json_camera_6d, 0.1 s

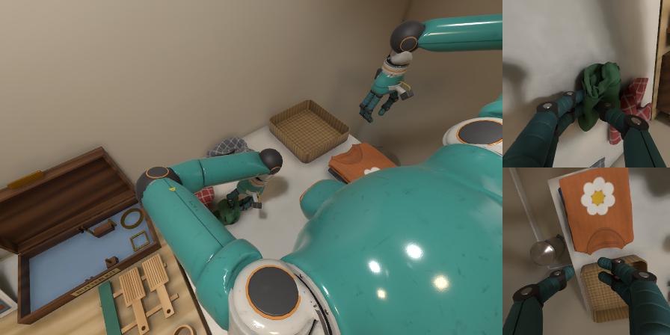R 397 -172 758, 8 61 79, -92 34 -17, 33, tips 0 -26 145, 12 24 147, -12 25 146. L -47 129 814, -42 62 66, -89 -14 -44, 6, tips 0 17 147, 12 -6 148, -12 -7 148. Base. Camera 1545, -8 -61 -79
{"right": {"position": [0.397, -0.172, 0.758], "rotation": [0.374, 0.715, -0.591, -0.924, 0.345, -0.167], "gripper": 0.033, "thumb": [0.000, -0.026, 0.145], "index": [0.012, 0.024, 0.147], "middle": [-0.012, 0.025, 0.146]}, "left": {"position": [-0.047, 0.129, 0.814], "rotation": [0.181, 0.768, -0.614, -0.889, -0.139, -0.436], "gripper": 0.006, "thumb": [0.000, 0.017, 0.147], "index": [0.012, -0.006, 0.148], "middle": [-0.012, -0.007, 0.148]}, "base": [0.000, 0.000, 0.000]}

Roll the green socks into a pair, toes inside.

{"right": {"position": [0.397, -0.172, 0.758], "rotation": [0.374, 0.715, -0.591, -0.924, 0.345, -0.167], "gripper": 0.034, "thumb": [0.000, -0.026, 0.145], "index": [0.012, 0.025, 0.146], "middle": [-0.012, 0.026, 0.146]}, "left": {"position": [-0.047, 0.129, 0.814], "rotation": [0.182, 0.768, -0.614, -0.889, -0.138, -0.436], "gripper": 0.000, "thumb": [0.000, 0.004, 0.142], "index": [0.012, 0.004, 0.144], "middle": [-0.012, 0.002, 0.144]}, "base": [0.000, 0.000, 0.000]}
